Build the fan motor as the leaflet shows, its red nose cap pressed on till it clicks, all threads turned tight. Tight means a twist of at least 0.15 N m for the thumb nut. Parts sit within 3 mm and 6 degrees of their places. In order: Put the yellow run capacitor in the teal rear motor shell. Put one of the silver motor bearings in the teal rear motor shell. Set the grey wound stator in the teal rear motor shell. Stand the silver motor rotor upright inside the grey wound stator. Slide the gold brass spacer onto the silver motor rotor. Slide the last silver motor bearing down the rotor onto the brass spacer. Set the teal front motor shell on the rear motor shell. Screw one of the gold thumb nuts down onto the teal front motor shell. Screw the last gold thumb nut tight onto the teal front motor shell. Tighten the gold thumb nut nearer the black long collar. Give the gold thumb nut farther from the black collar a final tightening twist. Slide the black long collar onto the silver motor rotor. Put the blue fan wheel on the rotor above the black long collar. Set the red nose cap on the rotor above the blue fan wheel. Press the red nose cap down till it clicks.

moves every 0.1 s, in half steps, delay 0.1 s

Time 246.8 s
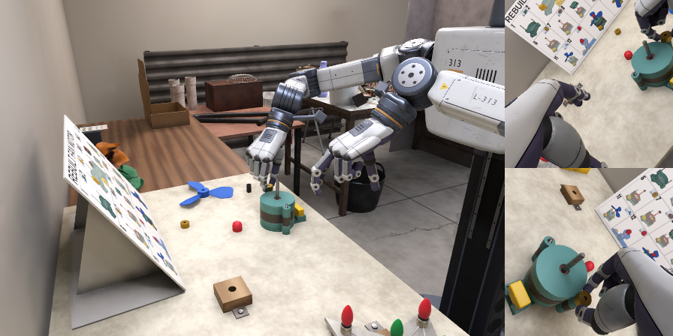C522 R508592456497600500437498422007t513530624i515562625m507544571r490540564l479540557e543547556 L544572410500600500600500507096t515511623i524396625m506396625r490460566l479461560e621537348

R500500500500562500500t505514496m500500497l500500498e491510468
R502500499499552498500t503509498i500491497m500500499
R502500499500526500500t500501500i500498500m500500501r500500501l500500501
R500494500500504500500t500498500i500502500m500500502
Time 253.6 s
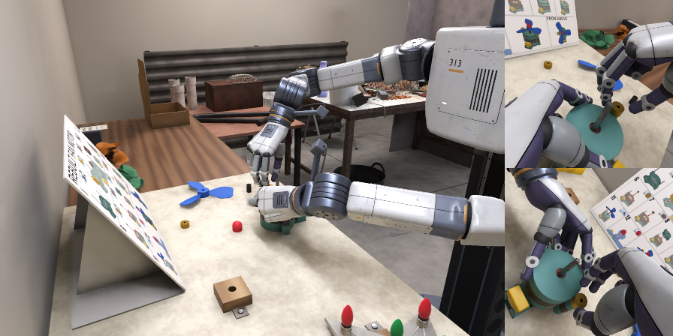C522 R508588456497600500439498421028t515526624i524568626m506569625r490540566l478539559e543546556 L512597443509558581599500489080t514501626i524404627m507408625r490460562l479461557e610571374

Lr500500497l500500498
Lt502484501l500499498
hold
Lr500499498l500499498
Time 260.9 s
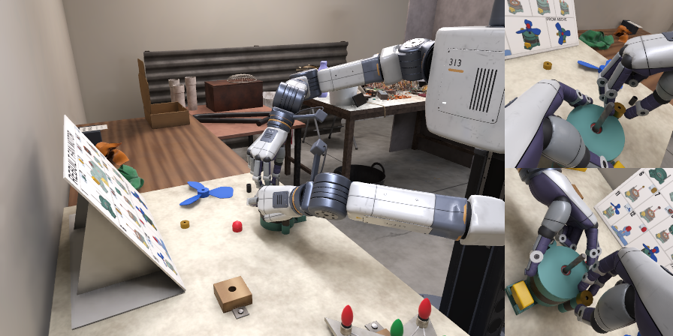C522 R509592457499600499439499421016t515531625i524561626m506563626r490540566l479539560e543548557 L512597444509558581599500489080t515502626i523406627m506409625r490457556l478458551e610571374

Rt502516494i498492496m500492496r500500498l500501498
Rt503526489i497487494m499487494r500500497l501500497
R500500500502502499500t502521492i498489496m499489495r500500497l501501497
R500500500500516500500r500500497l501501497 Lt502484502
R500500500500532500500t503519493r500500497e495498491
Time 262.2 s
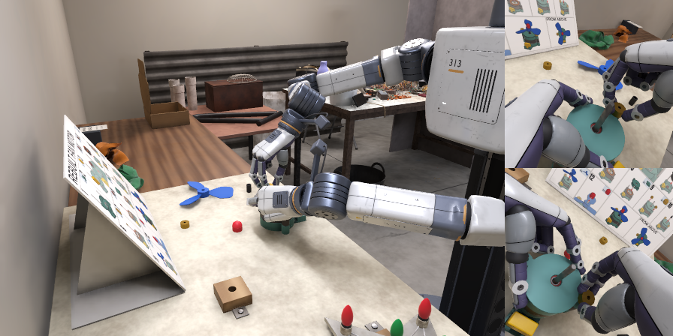C522 R509592456500600499407500464011t512534623i524557625m506564625r490541557l479541552e541551549 L512597444509558581599500489080t515502626i523406627m506409625r490457556l478458551e610572374

R498498504501530502500t508527488r499501499
R498498504502520499500
R498500504502516499500
R498500504500514500500t511527489i497490496m498481492r500501499
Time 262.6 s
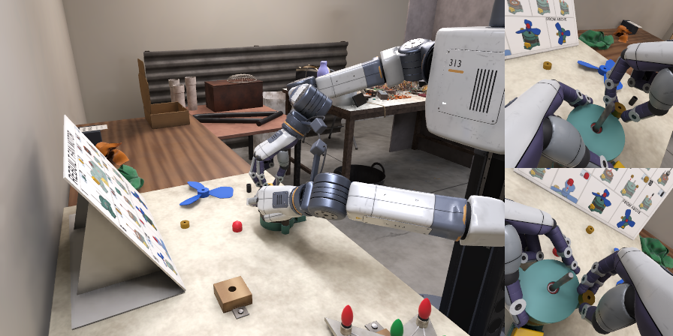C522 R509592456500600499401500484011t510534623i524556624m507564625r490542556l478542551e540552544 L512597444509558581599500489080t515502626i523406627m506409625r490457556l478458551e610572374

R498498504500514500500
R498498504502514499500t512527488m498481491e497494490
hold
hold
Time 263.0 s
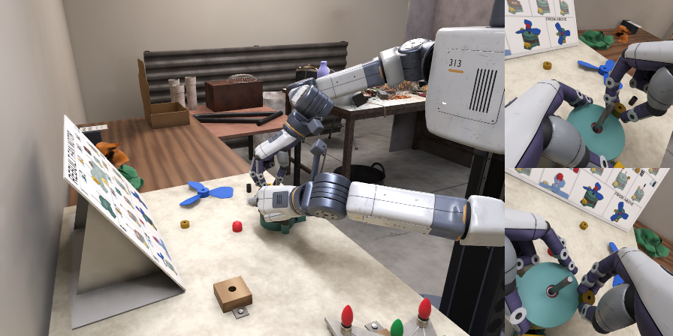C522 R509592456500600499400500494011t511534623i524556625m505564626r490543556l478542551e540553541 L512597444509558581599500489080t515502626i524406627m506409625r490457556l478458551e610571374

hold
R500500500500500500500t512527488i497489495m501482492
hold
hold
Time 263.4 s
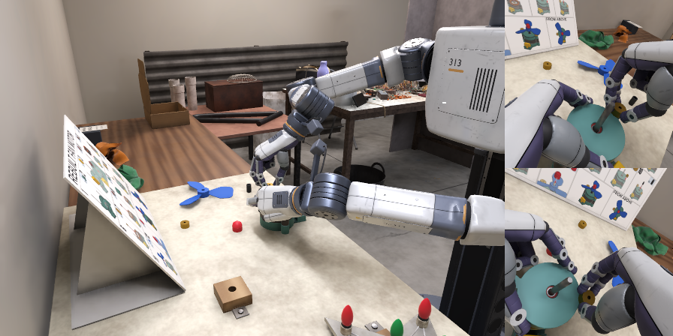C522 R509592456500600499400500495011t512534623i524556625m505564625r490543556l478542551e540552541 L512597444509558581599500489080t515502626i524406627m506409625r490457556l478458551e610571374

hold
Rt503525489i498488495m499480490
Rt494513494i498490496m500487494
Rt494511494 Lt501483502i499500500m500508500
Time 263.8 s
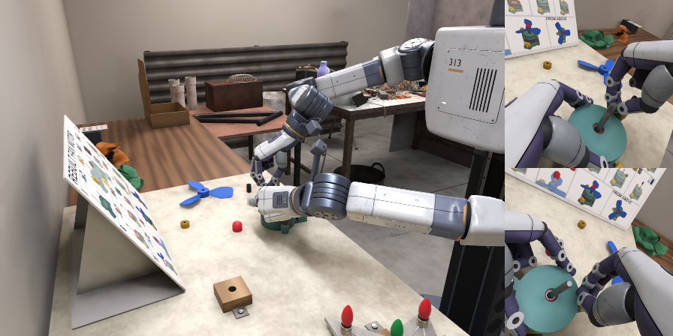C522 R509592456499600500400499495000t525549618i523554623m505558624r490543556l478542551e540552541 L512597443509558581599500489079t515503626i524407628m506410625r490457556l478458551e610571374

Ri498489496m501489495
Rt495510494i499490496 Lt501488502m500506500
Rt493501498i500497498m499494497r500499502l500500501 Lt500497501i501500500m500502500
Rt491485503i501508501m500504500r500499504l501498505 Lt500501500i500499500m500499500
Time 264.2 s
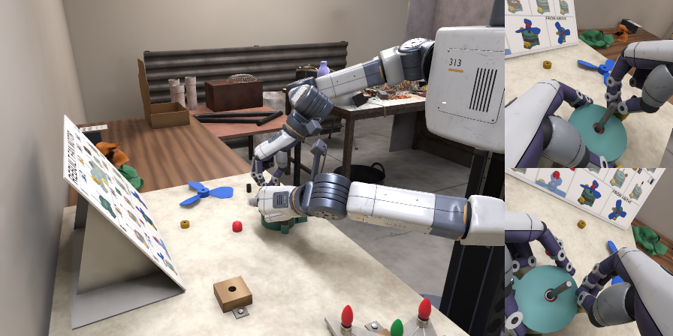C522 R509592456499600499400499495000t525549618i522555624m506557624r490543556l478542551e540552541 L512597443509558581599500489080t515503626i523407628m507410626r490457556l478458551e610571374

Rt490475505i501515503m500511502r500498508 Lt500502500i500498500m500496500
Rt491475505i501514502m501512502l501498506 Lt500503499i500497499m500493499
Rt492477505i501507501m500507501r500500504 Lt500505498i500493498m500486499r500501502l500502504
Rt494487502m500502500r500500502 Lt500505499i500490498m500488500r500502506l500501503
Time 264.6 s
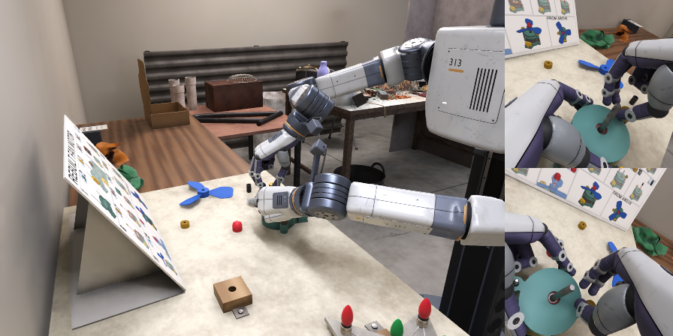C522 R509592456499600499400499495022t518530622i523568627m506566625r490541563l479540557e540552541 L512597443509558581599500489085t515506625i523407628m507406626r490457556l478458551e610571374

Rt499498501i500499499r500500502l500500501 Li500488496r500501504l501502504
Rt501504500l500500501 Li500493498r500503504l501501504
Rt502506500 Lr500502504l501501504
Rt503507500 Ll500500503
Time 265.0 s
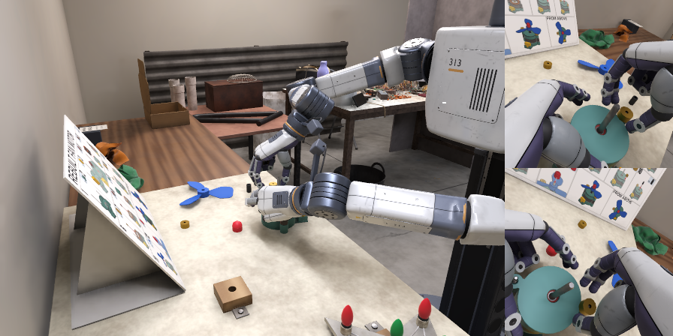C522 R509592456500600499400500495035t513519624i524569626m506568625r490541566l479539559e540552541 L512597444509558581599500489096t515511623i523395624m507395626r490459561l479461556e610571374

Rt501504500
Lr500499501l500500501
Rt500502501i500499500 Lr500499501
R500496500t500499501i500501500m500502500 L499498496r500499501
R497474503 L498490486
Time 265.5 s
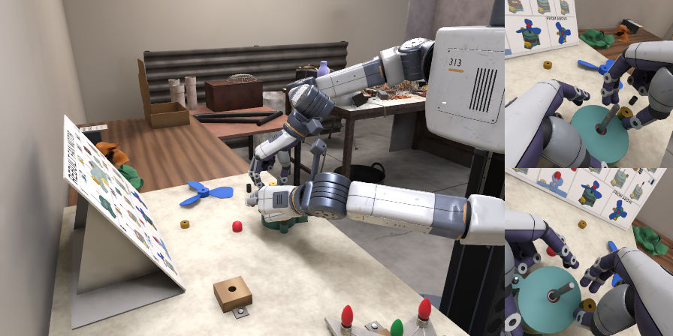C522 R509592456500600499400500495028t515525624i524569626m506568625r490541566l478539560e540552541 L512597443509558581599500489096t515511623i523395625m507394626r490460565l478461559e610571374

R486454502 L497480469r500500501
R457458493500494500500 L495472451
R428476480500486500500t500499499 L496470440m500501500
R410504475500480500500 L504472441494498500500
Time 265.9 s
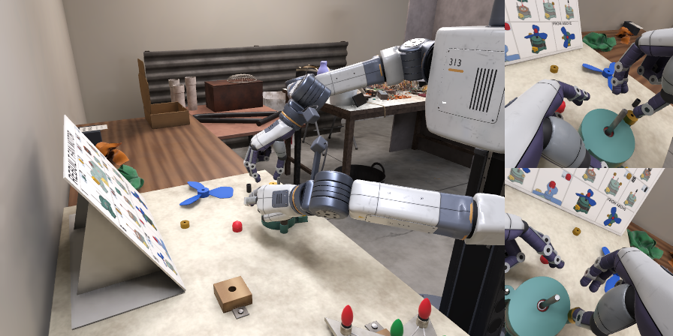C522 R505585456500600499400500493031t515524625i524570626m506570625r490541566l478539560e538549540 L512593437509558581599500489096t515511623i523395625m507394626r490460566l478461560e610569372

R401522471500480500500e494492471 L514476446486498499500
R404532472501480502500e494496466 L526478459476496500500
R401532471500480503500e495498457 L534478466469494501500
R403534473498480501500 L539480469464494502500
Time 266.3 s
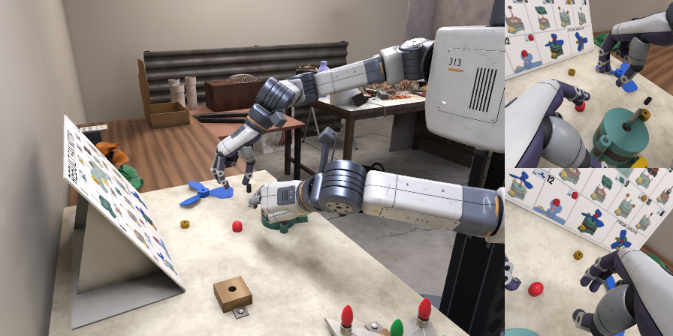C522 R485588450501600500402501479032t515523624i524570626m506570625r490541566l478539560e537547534 L514588426507566575600499492096t515511623i523395625m507395626r490460566l478461560e614564364

R403532473498480501500 L538480470464496502500
R408536473500482503500 L537482473466496500500
R415538475500482503500 L536482474467496499500e518454469
R440544483498488501500 L537482473467496499500
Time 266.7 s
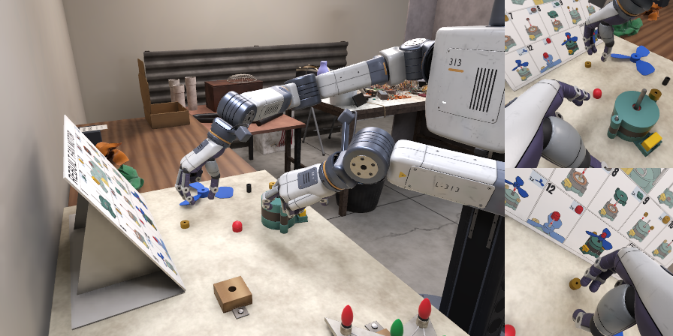C522 R464595445501600500406501465032t515523624i524570626m506570625r490541566l478539560e536547520 L522585419504583556600498496096t515511623i523395625m507395626r490460566l478461560e619554355

R468548491 L539482472466496500500
R489536496500498503500 L540482473466494500500
L540480473465494499500
L539482475465494499500
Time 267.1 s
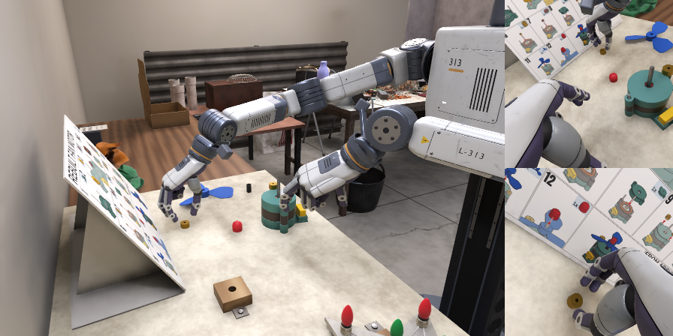C522 R456604442500600500408500460032t515523624i524570626m506570625r490541566l478539560e538548509 L530581412501594534600498501096t515511623i523395625m507395626r490460566l478461560e623546349

L537482473463496500500
L537484473466496500500
L533484474470494499500
L521492485482496500500
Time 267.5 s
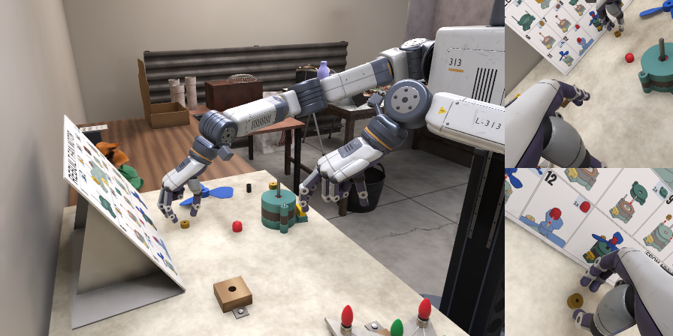C522 R456604442500600500409500460032t515523624i524570626m506570625r490541566l478539560e538549509 L538577405500600508600500505096t515511623i523395625m507395626r490460566l478461560e625540347

hold
hold
hold
hold
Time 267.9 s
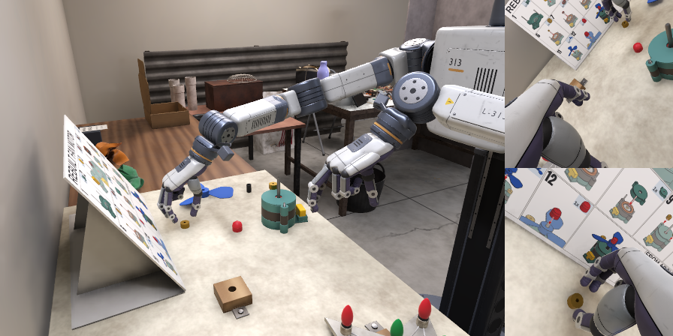C522 R456604442500600500409500460032t515523624i524570626m506570625r490541566l478539560e538549509 L541576402500600500600500507096t515511623i523395625m507395626r490460566l478461560e626538346

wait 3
L500500500m500501500
Li498500500m499514499
Lt500501500i495499500m498540488
Li493499499m499554465
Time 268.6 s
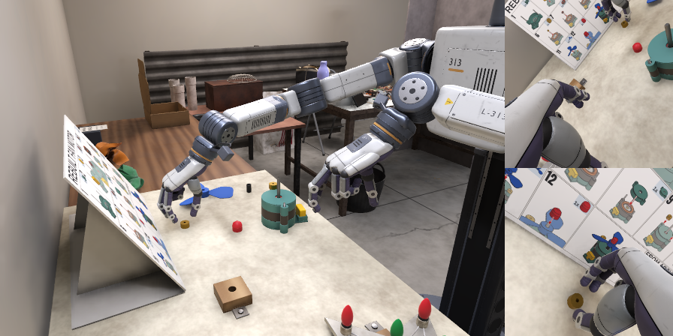C522 R456604442500600500409500460032t515523624i524570626m506570625r490541566l478539560e538549509 L541576402500600500600500507096t515511623i522395625m506405625r490460566l478461560e625538346

Lt500501500i494499499m501540456
Lm501519467
Lm501505486
Lm500502493
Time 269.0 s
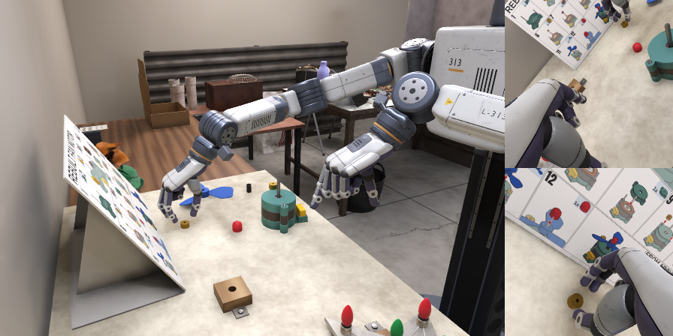C522 R456604442500600500409500460032t515523624i524570626m506570625r490541566l478539560e538549509 L541576402500600500600500507071t515512623i515396624m506456580r490460566l478461560e625538346

hold
Lm500500497
R500508497
R502518496
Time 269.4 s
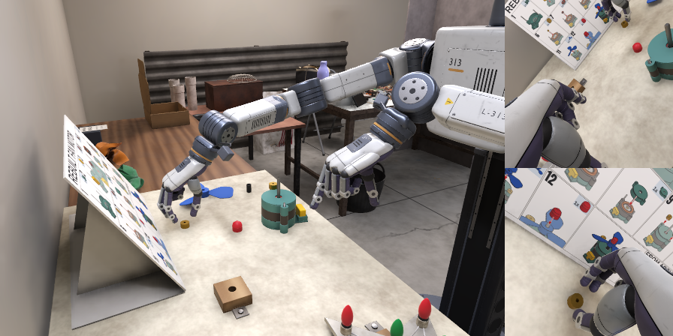C522 R456604442500600500409500460032t515523624i524570626m506570625r490541566l478539560e538549509 L541576402500600500600500507071t515512623i515396624m506456575r490460566l478461560e626538346

R502524496
R502524499
R502514499
R500506500
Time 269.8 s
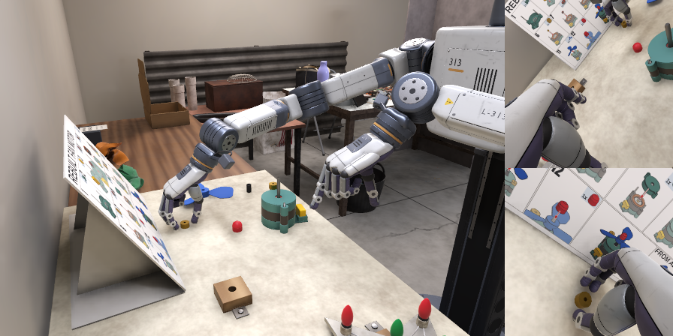C522 R456609441500600500409500460032t515523624i524570626m506570625r490541566l478539560e539550508 L541576402500600500600500507071t515512623i515396624m506456575r490460566l478461560e626538346

hold
R500500500t500503500i500496500m500497500
Rt500504500i500494500m500495500
hold
Rt500503500i500494499m500495500
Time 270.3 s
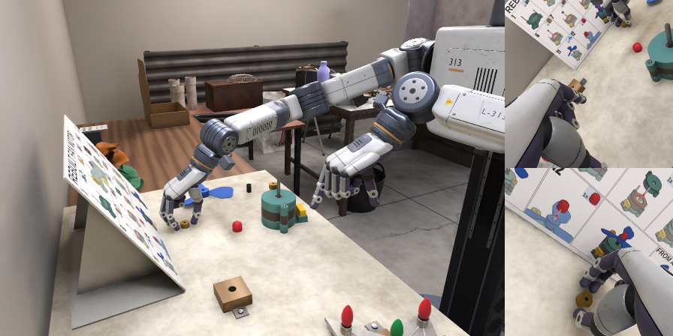C522 R456609441500600500409500460027t515526624i524567626m506567625r490541566l478539560e539551507 L541576402500600500600500507071t515512623i515396624m506456575r490460566l478461560e626538346

Rt500503500i500494499m500495500
Rt500503500i500495500m500495500
Rt500503500i500496500m500495500
Rt500499500i500496500m500499500
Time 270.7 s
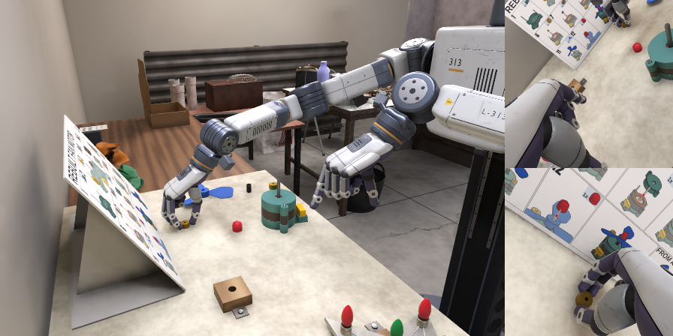C522 R456609441500600500409500460017t515528624i524560625m506562625r490541566l478539560e539551507 L541576402500600500600500507071t515512623i515396624m506456575r490460566l478461560e626538346

Rt500504499i500499499m500498499
Rt501510498i499498499m500497498r500500498l500500498
Rt502516496i499496498m500494497r500500497l501500497
Rt501514496i499494498r500500497
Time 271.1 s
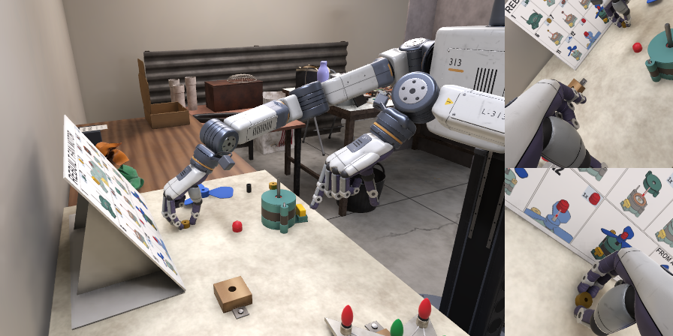C522 R456609441500600500409500460016t515529624i524559625m506560625r490541565l478539559e539551507 L541576402500600500600500507071t515512623i515396624m506456575r490460566l478461560e626538346

Rt501514496i499493498m500493497r500500497l501501497
Rt501513496r500500497
Rl500500498
Rr500500497l500500498
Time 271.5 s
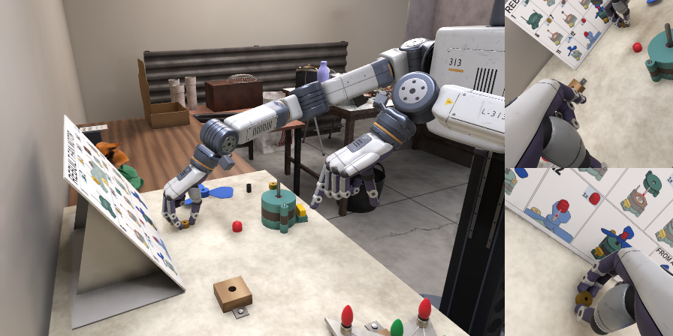C522 R456609441500600500409500460014t515531624i524559625m507560625r490541561l479540555e539551507 L541576402500600500600500507071t515512623i515396624m506456575r490460566l478461560e626538346

hold
Rr500501497l500501498
R502494499 Lt500489501i500507501
R507472499 Lt500484501i500512501
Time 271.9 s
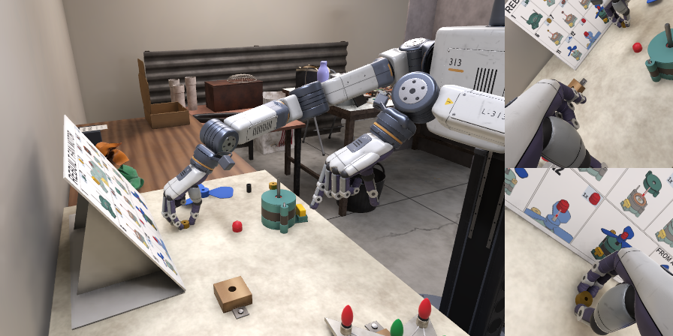C522 R456609441500600500409500460014t515531624i524559625m507560625r490541558l478540553e539551507 L541576402500600500600500507071t515512623i515396624m506456575r490460566l478461560e626538346

R517450498500496500500r500501499l500501499 Lt500486501i500511500
R550442497500486500500e487486564 Lt500488500i500506499
R583448495500478500500 Lt500487500i500508499
R598456495499474498500r499501499l500500499 Lt500487500i500511500
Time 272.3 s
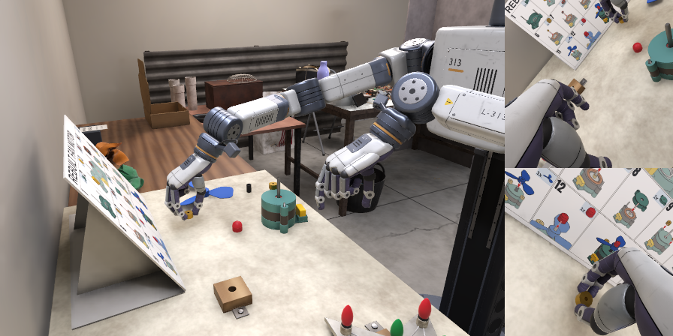C522 R461600440499600500410499456014t515531624i524559625m507560625r490542557l478542552e537549515 L541576402500600500600500507047t515495625i515410626m506456575r490460566l478461560e626538346

R601458492499472498500 Lt500489500i500511500
R603458491499472498500 Lt500491500i500512500
R603458491499472498500e499490545 Lt500502500i500502500
R604458489500472497500 Lt500497499i500506499m500500499r500500499l500500499
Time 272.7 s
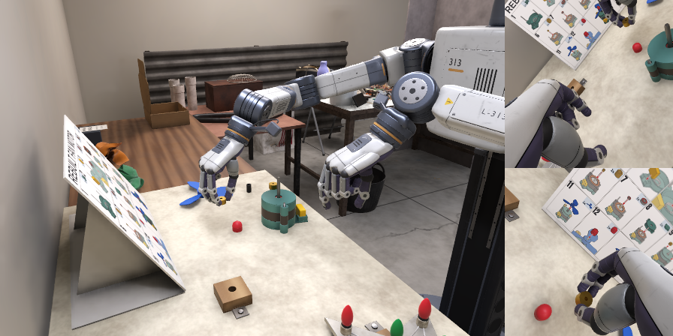C522 R482591439499600499421498439014t515531624i524559625m507560625r489543556l478542551e537549530 L541576402500600500600500507025t515480625i515423626m506456575r490460566l478461560e626538346

R603460491502472499500 Lt500497500i500506500m500500499r500499500l501500500
R603468491500470500500 Lt500496500i500505500m501500500r500499500
R591484493499472498500 Lt500500501i500501500m500500501r500500501
R564516495500482497500 Lt500494499i500506499m500500499r500500499
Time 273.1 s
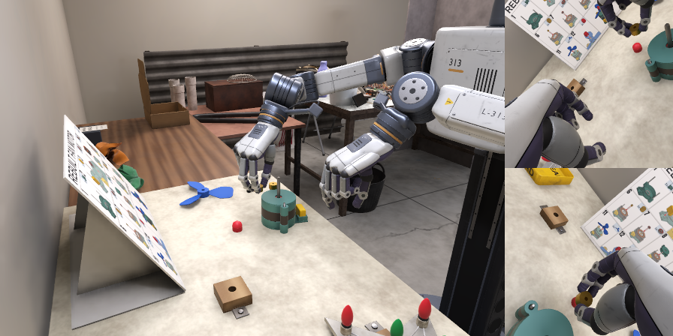C522 R504582437499600499435498424014t515531624i524559625m507560625r489543556l478542551e537547537 L541576402500600500600500507020t515478624i515430625m506457574r490459566l479461559e625539346

R531538497 Lt500499500i500501500m499500500r500501500
R511534498 Lt500494499i500506499m500500499r500500499l500500499
Lt500501500i500498500m500500501r500500501l499500500
hold
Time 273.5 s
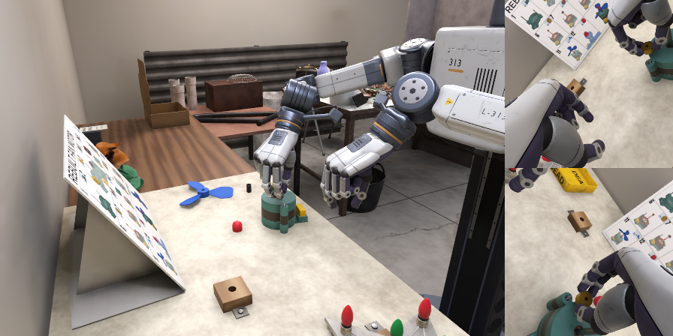C522 R513587436500600499441499419014t515531624i524559625m507560625r489543556l478542551e538550538 L541576402500600500600500507015t515475624i515433625m506457573r490460566l479461559e625539346

Ll500500501
R502500499
R503502497
R506502495497500500500
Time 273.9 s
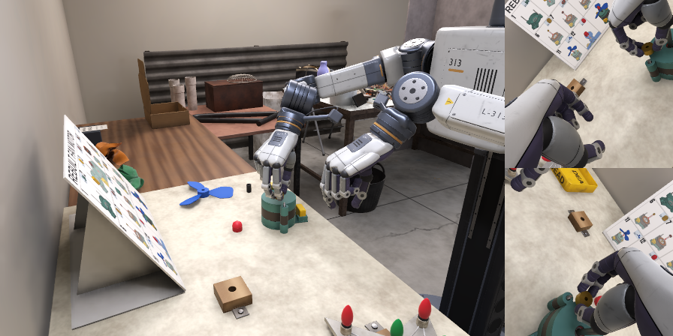C522 R513587436500600499441499419014t515531624i524559625m507560625r489543556l478542551e538550538 L541576402500600500600500507017t515476624i515431625m506457574r490460567l478461560e625538346

R508502493
R508504493
R509504495
R507504496497500500500
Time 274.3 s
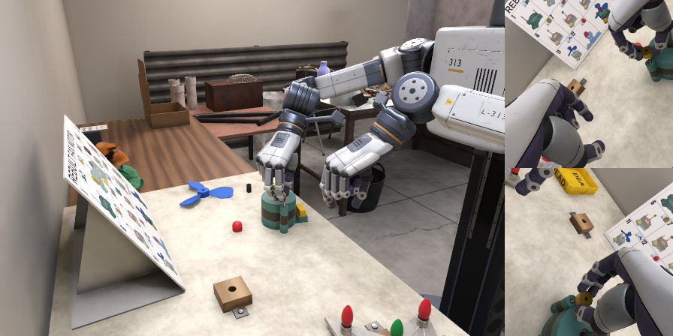C522 R515588435500600497441498419014t515531624i524559625m507560625r489543556l478542551e539551538 L541576402500600500600500507017t515476624i515431625m506457574r490460567l479461560e625538346

R506504495
R505506496e499496498
R503508497
R500508500
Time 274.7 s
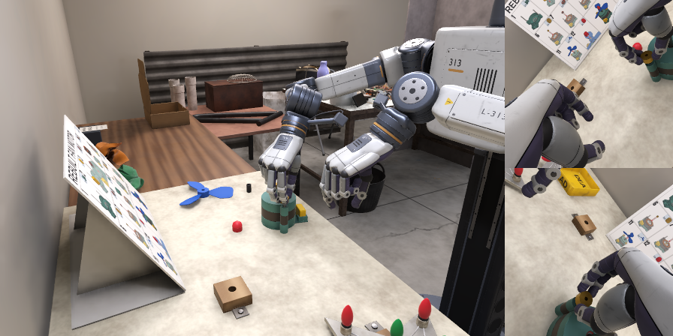C522 R516589434500600496441497419014t515531624i524559625m507560625r489543556l478542551e539552538 L541576403500600500600500507017t515476624i515431625m506457574r490460567l479461560e625538346

R500510500
R500510500
R500506500
hold
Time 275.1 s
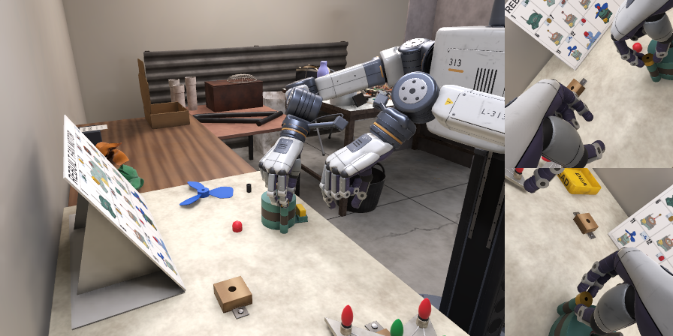C522 R516591434500600496441497419014t515530624i524558625m507560625r489543556l478542551e539552538 L541576403500600500600500507017t515476624i515431625m506457574r490460567l479461560e625538346

hold
Rt501509498i499495499m499495499
Rt500503500i500499500m500499500
Rt500499500i500501500m500501500
Rt500497500i500503500m501503500
R500504500t500495500i500507500m500507500
Rt500493500i500510500m500509500r500499502l500499501
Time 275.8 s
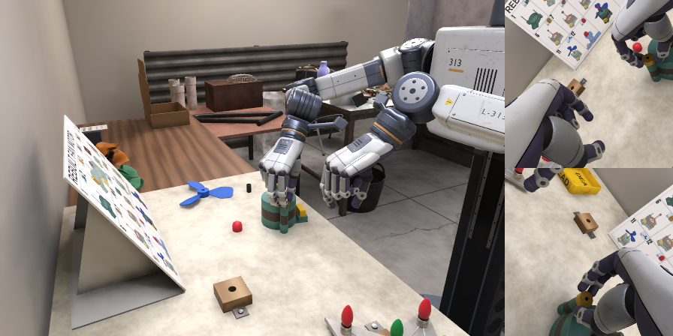C522 R516591434500600496441497419019t515528624i524561626m507563625r489543556l478542551e539552538 L541576402500600500600500507017t515476624i515431625m506457574r490460567l479461560e625538346

Rt500497500i500507500m500506500r501498506l501498506
Rm500502500r500499504l501499504
R500494500l501498504 L498496501
R498470501r500498503l501499503 L495484507499496498500
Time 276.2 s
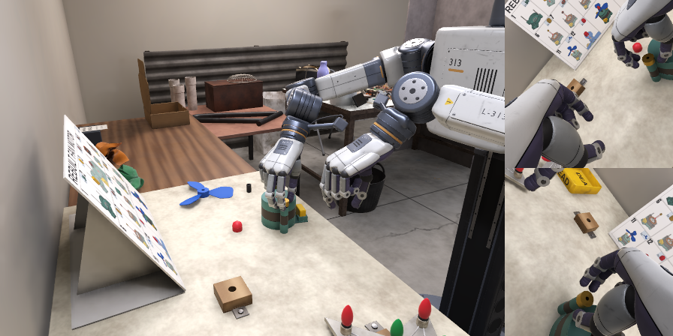C522 R516591434500600496441497419031t515524624i524569626m507570625r490541561l478540555e539552538 L541576402500600500600500507017t515476624i515431625m506457574r490460567l479461560e625538346

R497444508t500494500i500507500m500507500r500498504l501499503 L489474515499490498500
R488426529500502500500t500482500i500519500m500519500 L480482525500480500500e460488521
R479424555502506499500t500471500i500529500m500529500r500500502l500500501 L472496532498470501500e445494534
R470444579502508499500t500473499i499527499m500527500l500500501 L470506539498464501500e439496539
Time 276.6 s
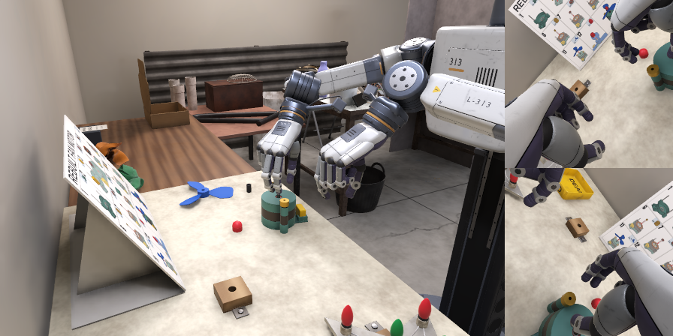C522 R514579438500600496440497420055t515512625i524583626m507583626r490539564l479538558e538548540 L538573406500600500598500518017t515476624i515431625m506457574r490460567l479461560e620537349

R463468592503508500500r500501501 L469510540500464500500e437504546
R460480601503508500500t500493499r500501501 L466510540500464500500e438504551
R460482601502510499500 L466512540500464500500
R460484601502510499500 L467512539500464500500
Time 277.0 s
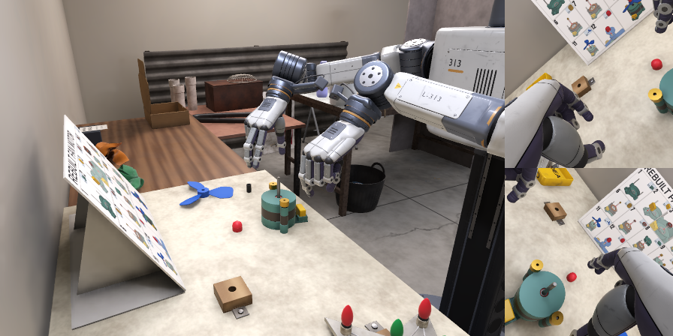C522 R507572458500600498435498424096t515490624i523604625m507604626r490540566l479538559e541542554 L531575415500600500590500543017t515476624i515431625m506457574r490460567l479461560e607537359

R460484601503510500500 L467512542500464500500
R460484601503510500500e535476568 L467512542498464501500
R463488595503508500500 L466512540498464501500
R472510569501506502500 L467510539500464500500
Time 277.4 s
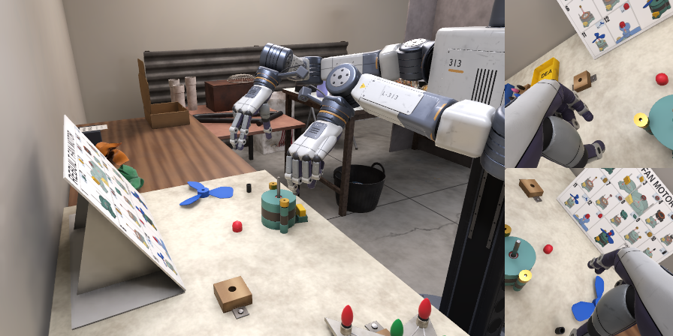C522 R498568480500600499429499429096t515489624i523604625m507604626r490540566l479538559e548538570 L524577423500600500575500566017t515476624i515431625m506457574r490460567l479461560e595538372

R483528541500504500500 L469512537500464500500e459488569
R492522518 L472516535500464500500e462478570
R497508505 L474520531500468500500e470478563
L484532522500480500500e481488543
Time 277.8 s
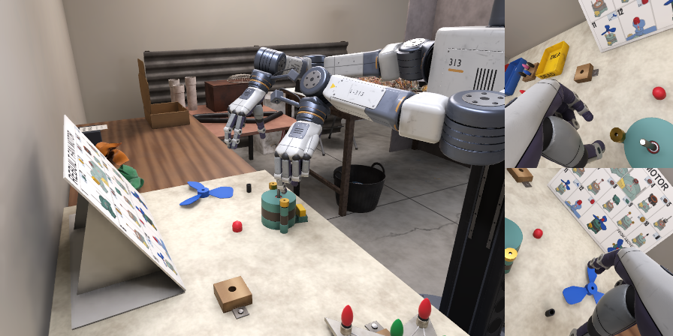C522 R495572488500600499428499431096t515489624i523604625m507604626r490540566l479538559e552538576 L518581431501600500555500584017t515476624i515431625m506457574r490460567l479461560e586537387

L491538511e493502519
L497526503
hold
L500500500
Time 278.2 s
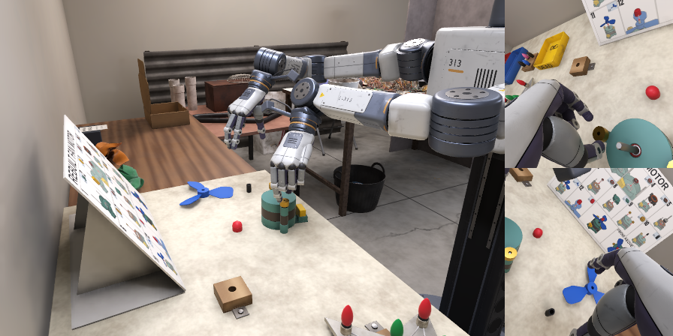C522 R495572488500600499428499431096t515489624i523604625m507604626r490540566l479538559e552538576 L516586434500600500550500587017t515476624i515431625m506457574r490460567l479461560e584536394

hold
L500502500
L500510500
L500518500
L498522501
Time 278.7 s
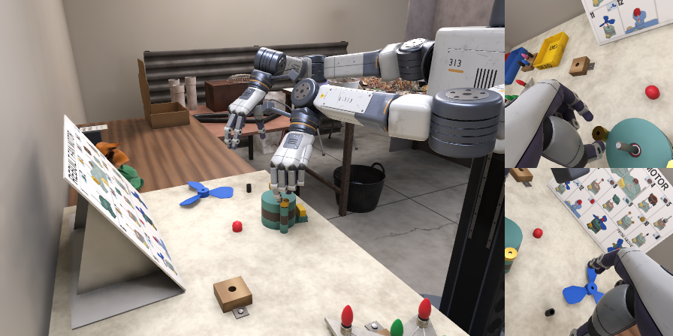C522 R495572488500600499428499431096t515489624i523604625m507604626r490540566l479538559e552538576 L516587434500600500550500587017t515476624i515431625m506457574r490460567l479461560e584537393

L498520501
hold
hold
hold
